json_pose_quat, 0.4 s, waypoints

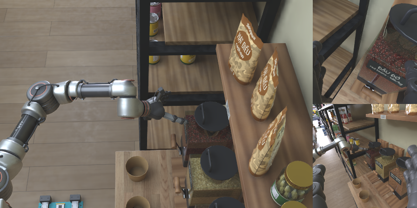R 418 -70 1643, 50 86 -11, 86 -50 -5, 126, tips 0 -75 145, 23 74 147, 0 74 147, -23 74 147. L 706 569 1323, 81 28 -52, 39 -91 12, 126, tips 0 76 145, 23 -74 147, 0 -74 147, -23 -74 147. Base. Camera 501 -326 2621, 8 58 -81, 99 -10 3
{"right": {"position": [0.418, -0.070, 1.643], "rotation": [0.348, -0.656, -0.356, -0.567], "gripper": 0.126, "thumb": [0.000, -0.075, 0.145], "index": [0.023, 0.074, 0.147], "middle": [0.000, 0.074, 0.147], "ring": [-0.023, 0.074, 0.147]}, "left": {"position": [0.706, 0.569, 1.323], "rotation": [0.049, -0.847, -0.204, -0.489], "gripper": 0.126, "thumb": [0.000, 0.076, 0.145], "index": [0.023, -0.074, 0.147], "middle": [0.000, -0.074, 0.147], "ring": [-0.023, -0.074, 0.147]}, "base": [0.000, 0.000, 0.000]}

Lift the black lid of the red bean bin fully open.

{"right": {"position": [0.419, -0.069, 1.643]}, "left": {"position": [0.731, 0.577, 1.327], "rotation": [0.050, -0.845, -0.203, -0.493]}}
